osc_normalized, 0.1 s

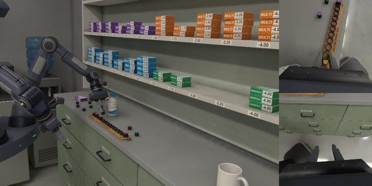R 489 -276 95, 32 38 -87, 76 -65 0, 42. L 534 238 70, 39 -33 -86, -65 -76 0, 21. Camera 941 -1275 548, -12 97 -23, 99 13 4

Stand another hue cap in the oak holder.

[0.000, 0.000, 0.000, 0.000, 0.000, 0.000, 0.24, 0.007, -0.017, -0.028, 0.000, -0.009, -0.024, 0.82]
